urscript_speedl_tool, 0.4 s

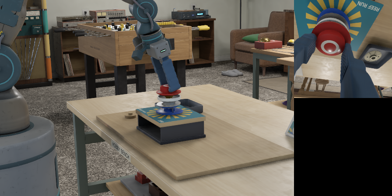R 50 294 1493, 26 95 19, -38 -9 92, 50. Camera 460, -1 22 98, 100 4 0

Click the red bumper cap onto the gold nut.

speedl(in_tool([0.004, -0.004, 0.014, 0.00, 0.00, 0.00]), a=5)
rq_move(139)
